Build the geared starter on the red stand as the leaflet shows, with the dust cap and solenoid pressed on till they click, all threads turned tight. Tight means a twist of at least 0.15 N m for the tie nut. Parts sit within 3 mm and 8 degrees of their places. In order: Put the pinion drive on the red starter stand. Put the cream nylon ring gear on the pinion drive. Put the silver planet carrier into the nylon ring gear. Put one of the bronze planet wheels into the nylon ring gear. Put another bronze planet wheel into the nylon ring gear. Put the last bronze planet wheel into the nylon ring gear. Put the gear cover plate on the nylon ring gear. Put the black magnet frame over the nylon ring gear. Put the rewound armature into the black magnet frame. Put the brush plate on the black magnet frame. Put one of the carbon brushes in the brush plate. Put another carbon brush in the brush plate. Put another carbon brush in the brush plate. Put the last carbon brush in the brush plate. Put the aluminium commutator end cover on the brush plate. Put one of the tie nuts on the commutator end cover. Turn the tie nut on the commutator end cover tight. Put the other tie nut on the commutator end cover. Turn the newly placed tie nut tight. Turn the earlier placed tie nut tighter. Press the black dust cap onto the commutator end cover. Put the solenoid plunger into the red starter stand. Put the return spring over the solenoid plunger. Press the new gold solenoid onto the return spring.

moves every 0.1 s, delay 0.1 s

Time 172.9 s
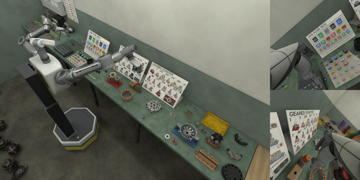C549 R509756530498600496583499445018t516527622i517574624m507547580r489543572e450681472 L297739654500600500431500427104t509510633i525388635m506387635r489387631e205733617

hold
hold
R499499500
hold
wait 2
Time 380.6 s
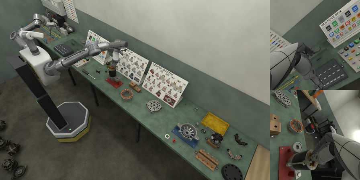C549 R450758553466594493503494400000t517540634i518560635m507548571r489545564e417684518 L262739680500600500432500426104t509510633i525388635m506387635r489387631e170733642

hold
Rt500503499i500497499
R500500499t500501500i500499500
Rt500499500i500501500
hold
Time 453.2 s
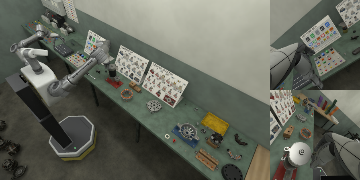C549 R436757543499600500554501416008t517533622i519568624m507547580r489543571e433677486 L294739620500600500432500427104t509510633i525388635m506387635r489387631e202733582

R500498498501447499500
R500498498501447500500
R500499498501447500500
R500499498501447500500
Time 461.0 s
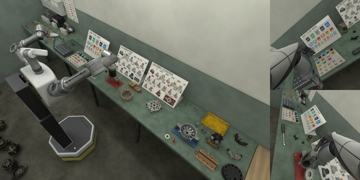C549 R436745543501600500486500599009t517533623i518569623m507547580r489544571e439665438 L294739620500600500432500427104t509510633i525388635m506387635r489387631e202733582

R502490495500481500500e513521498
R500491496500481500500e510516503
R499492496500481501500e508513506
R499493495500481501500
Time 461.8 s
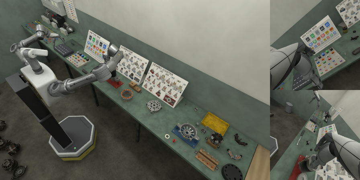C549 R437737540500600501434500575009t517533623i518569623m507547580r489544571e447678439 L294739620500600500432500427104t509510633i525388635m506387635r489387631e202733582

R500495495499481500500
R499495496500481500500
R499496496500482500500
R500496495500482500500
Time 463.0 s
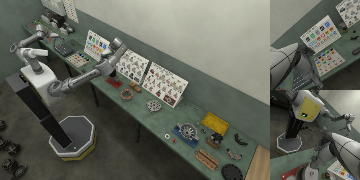C549 R437732536499600501400499497009t517533623i518569623m507547580r489544571e447682457 L294739620500600500432500427104t509510633i525388635m506387635r489387631e202733582

R500496495500481499500
R500496495500481499500
R500496495499481500500
R500496495499481500500
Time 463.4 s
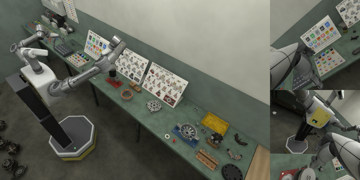C549 R437730535499600501405500468009t517533623i518569623m507547580r489544571e445680463 L294739620500600500432500427104t509510633i525388635m506387635r489387631e202733582

R500496496500482499500
R500496496500481499500
R500496495500481500500
R500496494499481500500e489489512
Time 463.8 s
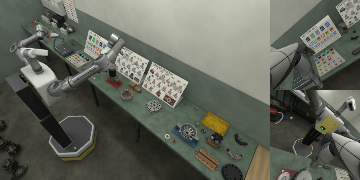C549 R437729533499600500421500439009t517533623i518569623m507547580r489544571e443680469 L294739620500600500432500427104t509510633i525388635m506387635r489387631e202733582

R500495495499481499500e481476512
R499494495500481499500e479473511
R499495495500481500500e480477510
R500496495500481500500e482481509
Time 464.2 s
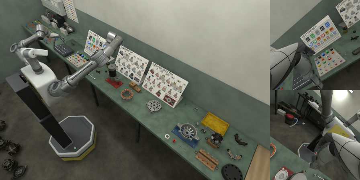C549 R437727532499600500439500421009t517533623i518569623m507547580r489544571e437672472 L294739620500600500432500427104t509510633i525388635m506387635r489387631e202733582

R501496495500481499500e484484507
R501496495500481499500e487486505
R500496495500481500500e489489504
R499495495500481500500e492492502
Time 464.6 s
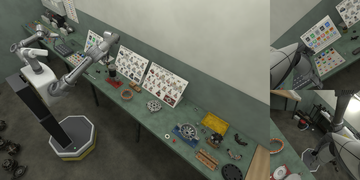C549 R437726530499600500465500406009t517533623i518569623m507547580r489544571e431664474 L294739620500600500432500427104t509510633i525388635m506387635r489387631e202732582

R499495495500482499500e494494500
R500495495500481499500e495494499
R501495495500481500500e496494498
R500496495500481500500
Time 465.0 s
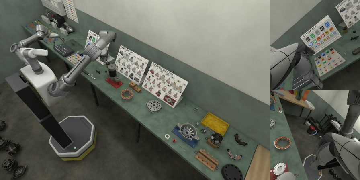C549 R437724529500600500493500400009t517533623i518569623m507547580r489544571e428660473 L294739620500600500432500427104t509510633i525388635m506387635r489387631e202733582

R500496495500481500500
R500495496500481500500
R500495496501482500500
R500496495501482500500
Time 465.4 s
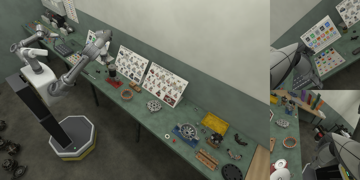C549 R437722528499600499523500403009t517533623i518569623m507547580r489544571e427658470 L294739620500600500432500427104t509510633i525388635m506387635r489387631e202732582

R500496494500481499500
R500496495500481499500e496493491
R500495496500482500500
R500495496500483500500
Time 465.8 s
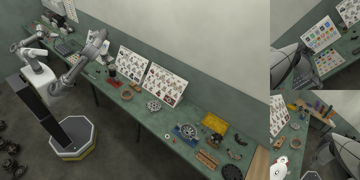C549 R437720526500600500553500415009t517533623i518569623m507547580r489544571e426654464 L294739620500600500432500427104t509510633i525388635m506387635r489387631e202733582

R500497496500486500500
R500498496500490500500
R500498497501492500500
R500498497501494500500
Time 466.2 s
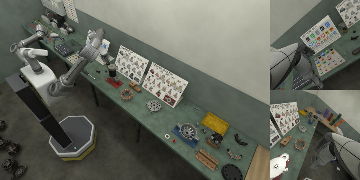C549 R437719525500600499567500426009t517533623i518569623m507547580r489544571e426653461 L294739620500600500432500427104t509510633i525388635m506387635r489387631e202732582

R500498497500497500500
R500499498
hold
hold
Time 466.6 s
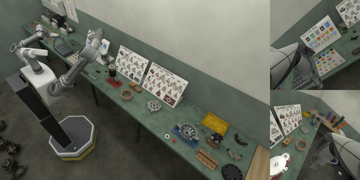C549 R437719525500600500571500430009t517533623i518569623m507547580r489544571e426653459 L294739620500600500432500427104t509510633i525388635m506387635r489387631e202733582

hold
R500500498500497501500
R498503499500491503500e506506499
R496507501500484505500e514513496
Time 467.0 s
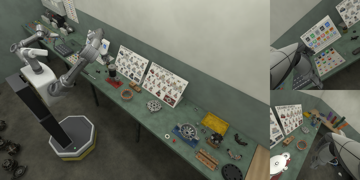C549 R437719525499600500574501433009t517533623i518569623m507547580r489544571e426653459 L294739620500600500432500427104t509510633i525388635m506387635r489387631e202733582

R494509502500476506500e520519492
R495508502500470506500e524524487
R496505500501466505500e526528482
R499500498503466502500e526529478
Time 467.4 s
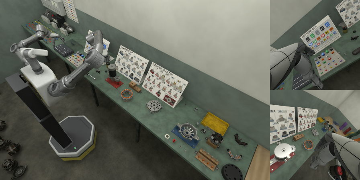C549 R434723527491600497594508466009t517533623i518569623m507547580r489544571e434661455 L294739620500600500432500427104t509510633i525388635m506387635r489387631e202733582

R502495496504468499500e523528476
R504492495504472496500e518526477
R505491494504478494500e513521480
R505491495503485495500e509515484
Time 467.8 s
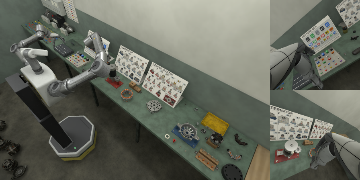C549 R436720525497600498599503515009t517533623i518569623m507547580r489544571e445675442 L294739620500600500432500427104t509510633i525388635m506387635r489387631e202733582

R503494496502492497500e506509491
R501498497501497499500
hold
R500500499
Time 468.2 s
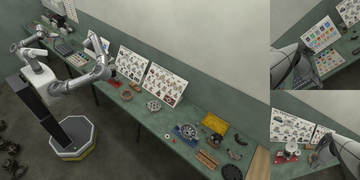C549 R437719525500600500597500523009t517533623i518569623m507547580r489544571e446677439 L294739620500600500432500427104t509510633i525388635m506387635r489387631e202732582

hold
hold
hold
R504503509500496499500t500498500i500502501
R507508520501491499500
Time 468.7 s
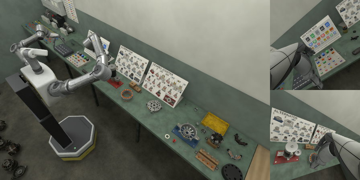C549 R437719525500600500597500523009t517533623i518569623m507547580r489544571e447677439 L294739620500600500432500427104t509510633i525388635m506387635r489387631e202733582

R511512530501488500500i500501500
R514514538501485499500
R515516542501483499500
R515516544501483499500
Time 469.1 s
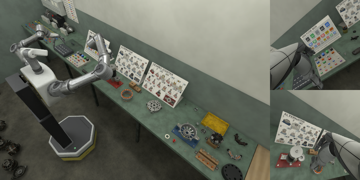C549 R441724538501600500592499540012t516531623i518570624m507547580r489544571e448681446 L294739620500600500432500427104t509510633i525388635m506387635r489387631e202733582

R515516545502482499500
R515517545503482499500
R516517544503482499500
R516517544502482499500
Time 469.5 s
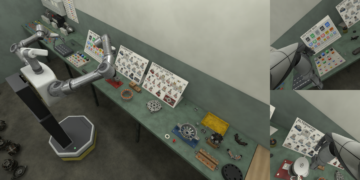C549 R448731558501600500578499563012t516531623i518570624m507547580r489544571e450688458 L294739620500600500432500427104t509510633i525388635m506387635r489387631e202733582

R515516541502484499500
R513514536503486499500
R510510527503489499500
R507507519503492499500
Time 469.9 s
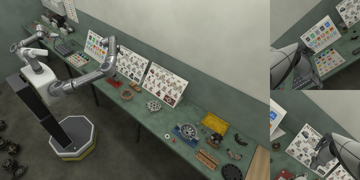C549 R455738577502600501560498580012t516531623i518570624m507547580r489544571e450697469 L294739620500600500432500427104t509510633i525388635m506387635r489387631e202733582

R504503509502495499500
hold
R500499498
hold
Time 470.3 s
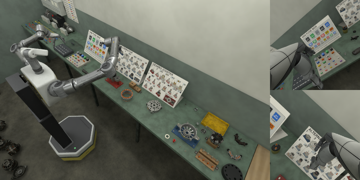C549 R457741583503600503553496584012t516531623i518570624m507547580r489544571e450700473 L294739620500600500432500427104t509510633i525388635m506387635r489387631e202733582

hold
hold
B500499500
B501495500
B501489500
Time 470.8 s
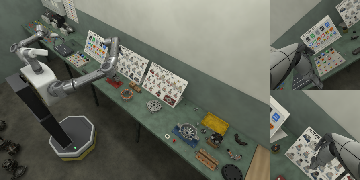C549 R457740583503600503554496584012t516531623i518570624m507547580r489544571e450700472 L294739620500600500432500427104t509510633i525388635m506387635r489387631e202733582

B502484500
B503478500
B503473501
B504468501
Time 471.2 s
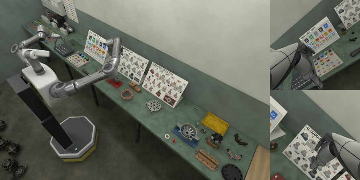C549 R462740579503600503554496584012t516531623i518570624m507547580r489544571e456700468 L300739616500600500432500427104t509510633i525388635m506387635r489387631e208732578

B504463501
B505458501
B506454501
B506450501
